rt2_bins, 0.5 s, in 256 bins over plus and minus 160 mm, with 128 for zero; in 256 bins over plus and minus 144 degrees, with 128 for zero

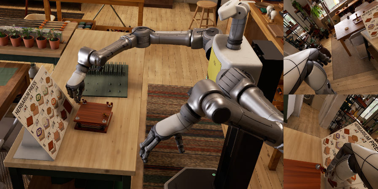R 781 -3 151, -1 -1 -100, 55 84 -1, 0, tips 17 42 134, 18 56 135, 7 48 68, -11 47 60. L 403 616 408, 0 0 -100, -97 -26 0, 104, tips 9 10 133, 25 -112 135, 6 -113 135, -11 -113 131. Base. Camera 507 1358 1107, -3 -83 -55, -100 0 6

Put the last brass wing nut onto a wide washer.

0 134 153 109 128 128 131 255 128 128 128 128 128 128 128 128 128 128 128 128 128 128 128 128 128 128 0 128 128 128 128 128 128 128 128 128 128 128 128 128 128 128
